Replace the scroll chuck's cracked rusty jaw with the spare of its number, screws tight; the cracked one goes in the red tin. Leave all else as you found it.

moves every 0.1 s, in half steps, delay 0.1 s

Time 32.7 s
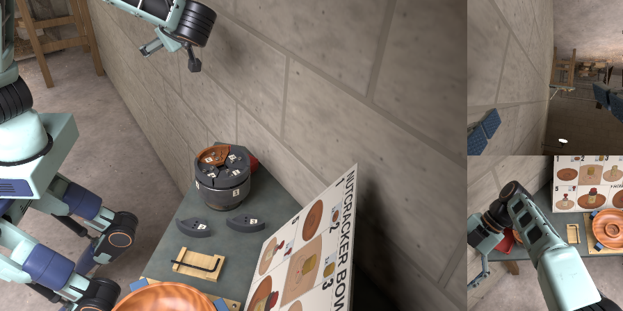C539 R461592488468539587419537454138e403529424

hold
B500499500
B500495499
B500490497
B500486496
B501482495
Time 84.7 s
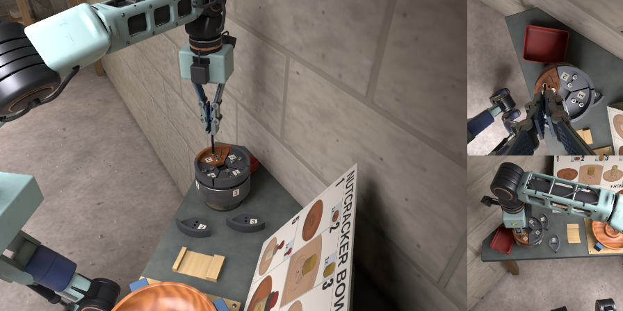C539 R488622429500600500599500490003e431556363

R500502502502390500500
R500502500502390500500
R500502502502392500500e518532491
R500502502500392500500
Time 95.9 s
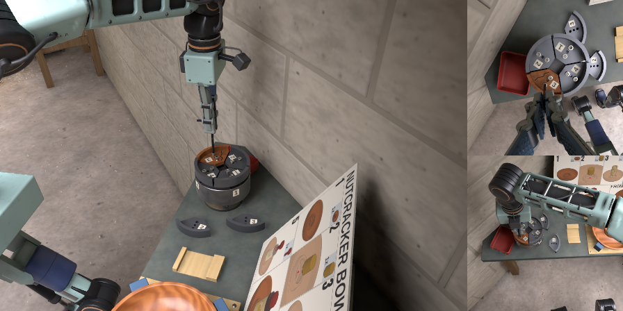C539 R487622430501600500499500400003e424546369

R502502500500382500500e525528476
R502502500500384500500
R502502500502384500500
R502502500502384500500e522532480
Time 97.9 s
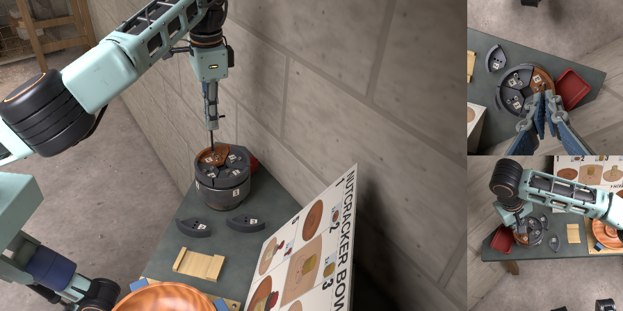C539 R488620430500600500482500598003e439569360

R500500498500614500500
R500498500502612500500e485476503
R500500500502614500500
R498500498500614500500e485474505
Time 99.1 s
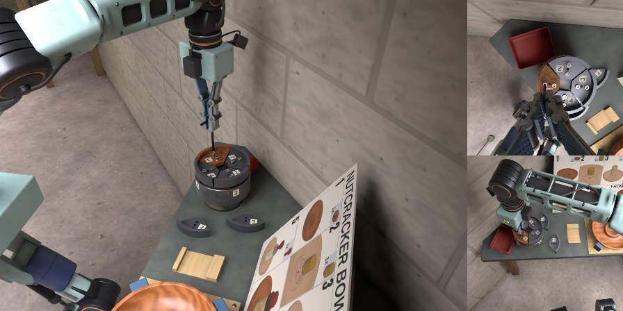C539 R488620430500600500558500419003e427550366

R500500502502612500500
R500500502502614500500e480478519
R500498500500614500500
R500500500500614500500e484482521
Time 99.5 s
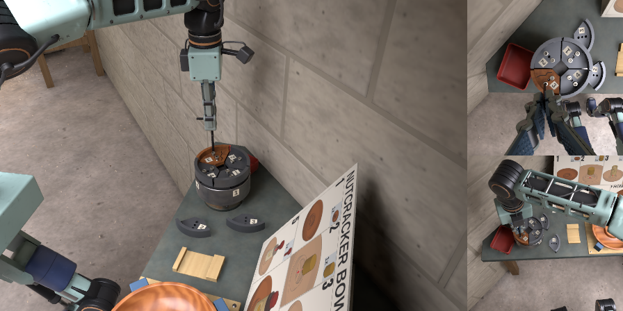C539 R488620430500600500476500403003e423545371

R500498500500614500500
R502500500500614500500
R502498502500614500500e484484521
R500500500500614500500
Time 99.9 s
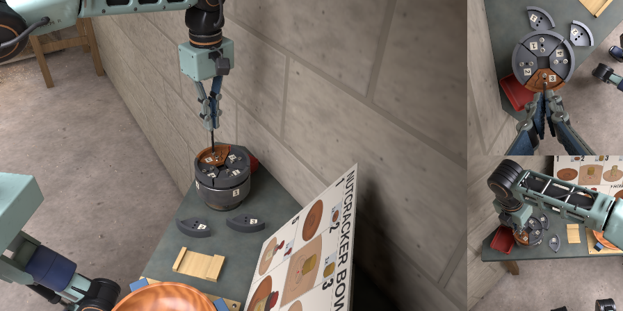C539 R488620430500600500411500454003e419541376

R500500498502608500500
R500500500500574500500
R502502500500538500500
R502504500500516500500
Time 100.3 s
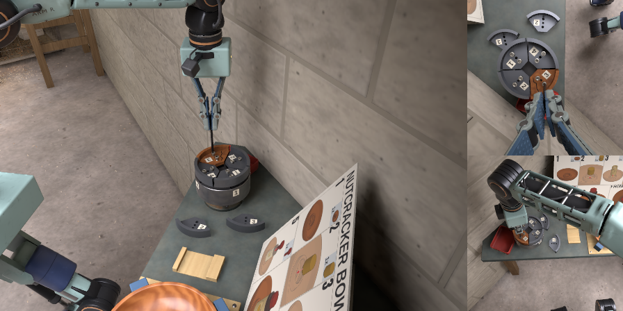C539 R488620430500600500400500508003e417539379

R500504500
R498508500
R500510500
R500508500
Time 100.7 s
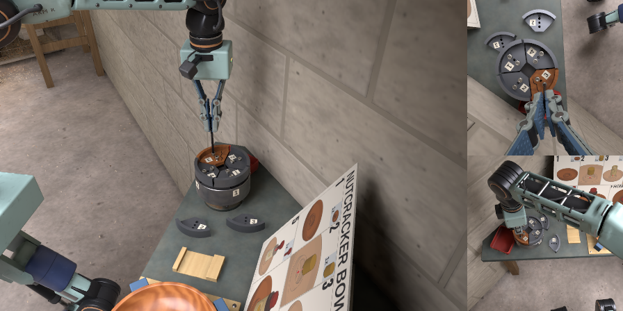C539 R488622430500600500401500513003e417539379

hold
R500502500
hold
R500502500500492500500e505504493
R500502500500450500500e509508483
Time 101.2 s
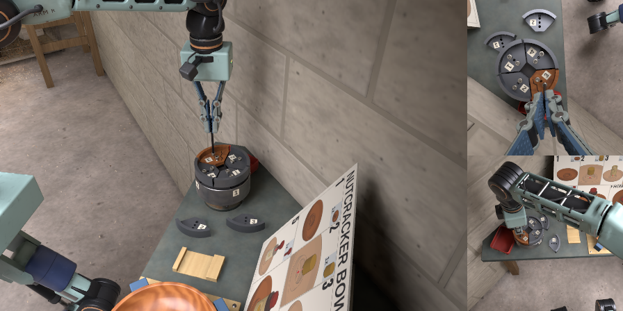C539 R488622430500600500401500510003e417539379

R500502500500406500500
R500502500500388500500
R500502500500384500500e517518473
R500502498500382500500
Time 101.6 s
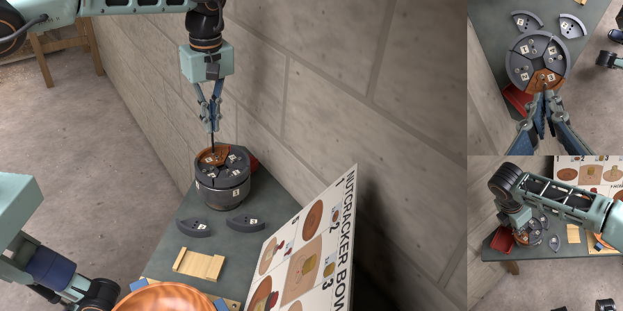C539 R488622430500600499422500437003e420542374

R500502498502384500500
R500502498500382500500e519522471
R500502500500382500500
R502502498500382500500
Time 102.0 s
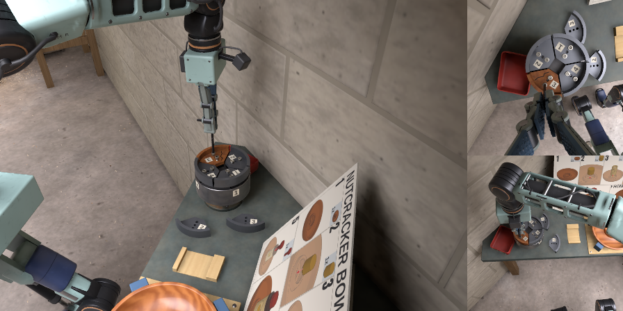C539 R487622430500600499488500401003e423545370

R502502498502382500500e523528476
R502502500500382500500
R502502500500384500500e522530480
R502502500500382500500
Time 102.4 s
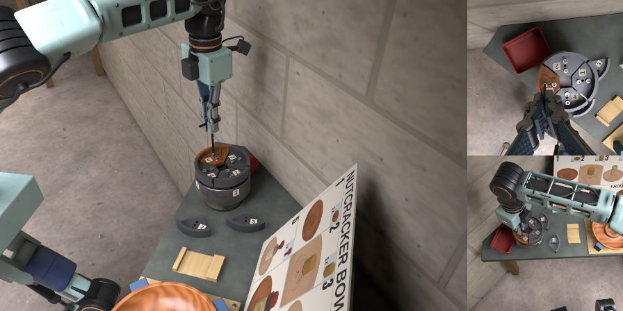C539 R488622430500600499577499437003e429552365

R502502500502384500500e522532482
R502502500502384500500
R502502500502382500500e521532485
R502502502500384500500
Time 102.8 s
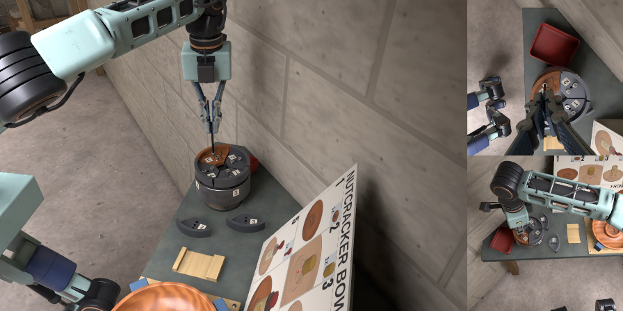C539 R488622429500600500598500520003e433558361

R502502502500382500500e518532489
R500502502500382500500
R500502502502384500500e518532491
R500502502502382500500
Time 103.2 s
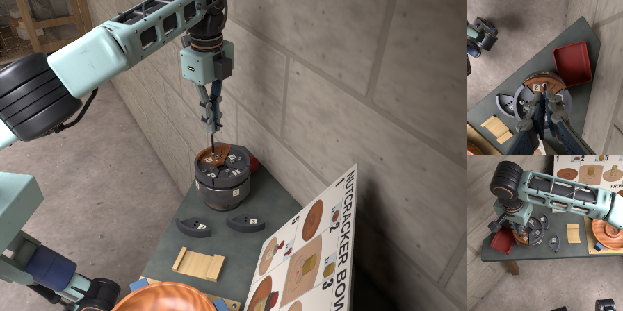C539 R488622430500600499556500583003e436563360

R500502502500384500500e515528497
R500502502500384500500
R500500502500392500500e514528499
R500494500500438502500
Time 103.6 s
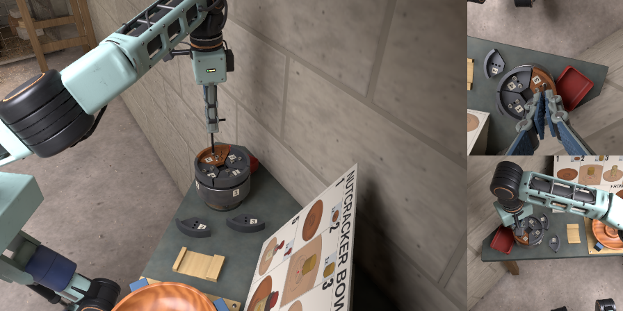C539 R488622430500600500472500596003e439569359

R500486500500494502500
R500488500500552500500e481462505
R500496500500594498500
R500498498500610500500
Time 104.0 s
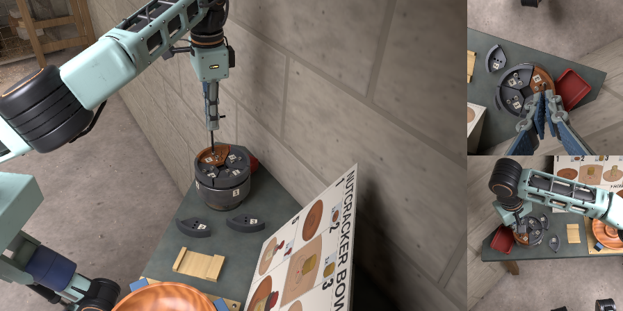C539 R488620430500600500493500600003e437565360

R500498498502612500500
R500498500502614500500e483474503
R498500498500614500500
R498500498500614500500e484474509
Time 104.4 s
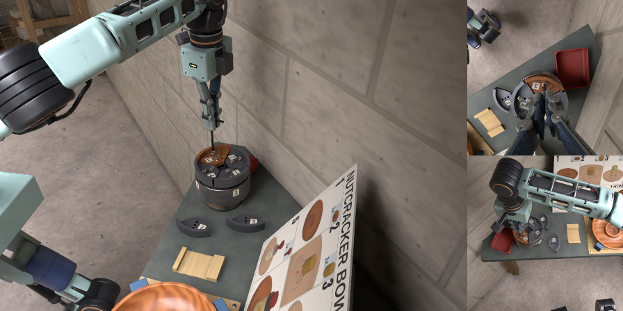C539 R488620430500600500571500570003e433558362

R498498500500612500500
R498500500500612500500
R500500502500614500500e483474513
R500500500502614500500
